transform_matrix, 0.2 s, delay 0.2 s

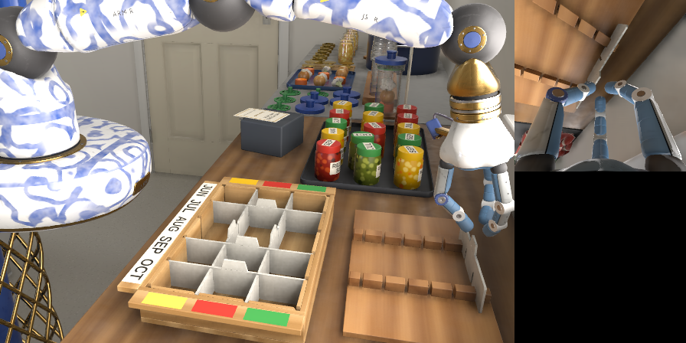R 760 -19 92, 19 -1 -98, 98 3 19, 18, tips 0 -17 147, 14 8 146, -15 9 147. Base. Camera 611 -691 427, -22 89 -39, 97 24 0
matrix: -0.023 0.981 0.194 0.760 1.000 0.026 -0.009 -0.019 -0.014 0.194 -0.981 0.092; gripper: 0.018; thumb: 0.000 -0.017 0.147; index: 0.014 0.008 0.146; middle: -0.015 0.009 0.147
base: 0.000 0.000 0.000

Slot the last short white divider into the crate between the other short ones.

matrix: -0.024 0.981 0.194 0.761 1.000 0.026 -0.009 -0.020 -0.014 0.194 -0.981 0.077; index: 0.015 0.008 0.146; middle: -0.015 0.009 0.146
